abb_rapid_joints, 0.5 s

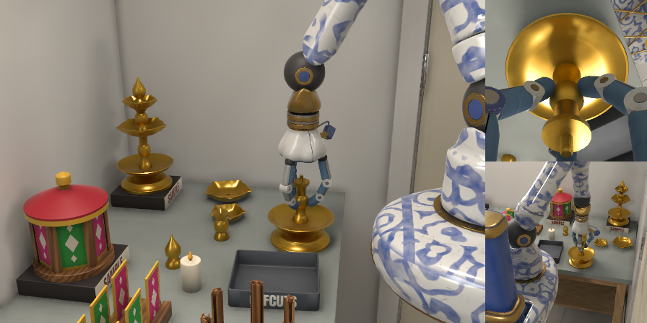R joints 55 30 33 131 -36 28 -115, 370 -149 93, 0 -1 -100, -53 84 -1, 24, tips 0 -19 146, 17 10 146, -17 11 146. Torso joints 537. Base. Camera 237 842 555, 23 -91 -36, -97 -24 -2
MoveAbsJ [55.0,29.8,33.3,130.6,-35.7,28.1,-115.3], vmax, fine, tool0;
g_MoveTo 23.6;
Set_thumb [0.0,-19.2,146.0];
Set_index [17.4,9.8,146.3];
Set_middle [-17.1,10.6,146.2];
Set_torso [537.4];
Set_base [0.0,0.0,0.0];

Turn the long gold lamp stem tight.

MoveAbsJ [41.3,26.8,17.8,130.6,-19.5,24.7,-67.8], vmax, fine, tool0;
g_MoveTo 7.8;
Set_thumb [0.0,5.9,132.5];
Set_index [-13.0,-6.8,124.7];
Set_middle [13.1,-8.1,124.7];
Set_base [-0.1,-0.1,0.0];
